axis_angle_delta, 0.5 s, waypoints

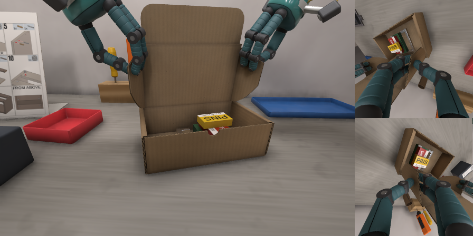R 514 -281 169, 7 47 -88, -40 82 40, 0, tips 0 -7 145, 12 8 147, -12 8 146. L 522 -33 170, 3 -47 -88, 46 79 -41, 0, tips 0 7 145, 12 -8 147, -12 -9 147. Base. Head -16 23. Camera 194 -26 206, 88 -25 -40, -27 -96 0

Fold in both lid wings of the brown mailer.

right position: -1.0 1.1 -0.4; rotation: 0.12 0.30 -0.95 14.1; thumb: 0.0 0.9 -0.4; index: 0.0 -0.9 -0.4; middle: 0.0 -0.9 -0.4
left position: -1.0 -1.0 -0.5; rotation: -0.09 0.30 0.95 14.1; thumb: 0.0 -0.9 -0.4; index: 0.0 0.9 -0.4; middle: 0.0 1.1 -0.4
base: 0.0 0.0 0.0
head: -0.1 0.0
